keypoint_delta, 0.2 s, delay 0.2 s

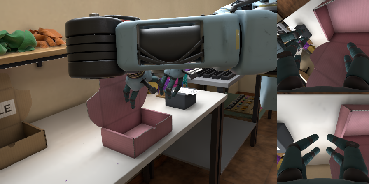R 105 302 938, -28 95 14, -61 -6 -79, 18, tips 19 -17 130, 19 17 130, -19 16 130, -19 -16 130. L 6 257 833, 17 71 69, -80 51 -33, 112, tips 18 64 131, 19 -65 131, -19 -65 131, -19 64 131. Base. Camera 428, -2 30 96, 100 5 0

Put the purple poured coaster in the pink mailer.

R492489619492487533483492524t500497501i500503501m500504501r500495501 L536472479467450553518552448t500500500i500500500m500500500r500501500 B500500500
